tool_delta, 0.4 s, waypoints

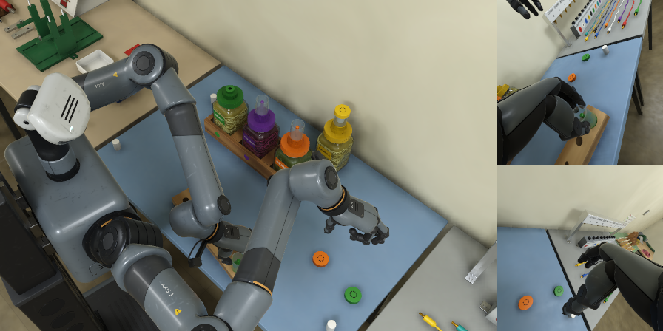R 239 957 524, -1 100 -1, 99 0 -15, 85, tips 17 -4 124, 28 97 125, 6 98 124, -13 40 66. L -8 1138 542, 0 100 0, -99 0 -11, 28, tips 17 -23 123, 25 -67 124, 6 -67 124, -13 -40 65. Base. Camera 1207, 1 81 59, 100 -1 0

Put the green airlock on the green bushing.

R500500500t500500500i500499500m500500500r500500499 L498500477500500500484t505457481i498523492m500522490r500500496 B500500500
